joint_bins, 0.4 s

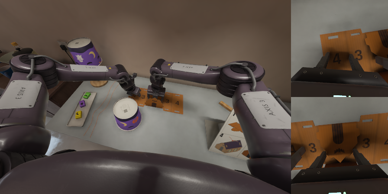R joints 89 8 -109 72 -70 1 -19, 533 -20 32, 6 -1 -100, -11 -99 0, 85. L joints 91 34 -116 90 -47 -11 -56, 575 133 17, 32 -12 -94, -35 -94 0, 60. Torso joints 696. Base. Camera 128 9 616, 58 6 -81, 10 -99 0

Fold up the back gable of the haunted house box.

147 136 132 150 128 103 140 191 128 128 128 127 128 128 128 139 128 128 128 128
